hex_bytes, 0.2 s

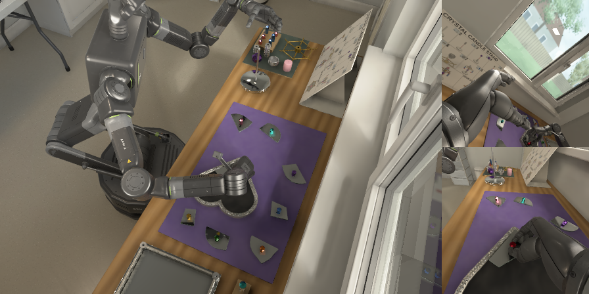R 53 1145 695, -34 87 36, 72 0 69, 3, tips 16 34 125, 16 60 125, 7 44 65, -10 43 57, -21 41 52. L 170 862 1162, -5 5 -100, -100 5 5, 96, tips 15 12 123, 21 -106 124, 4 -106 125, -13 -107 122, -28 -104 102. Base. Camera 1193, 1 82 57, 100 -1 0

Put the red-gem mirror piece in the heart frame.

7E97FF8288117F7817FFF800800800800800800800800800800800800800800800800800800800800800000800800800800800800800800800800800800800800800800800800
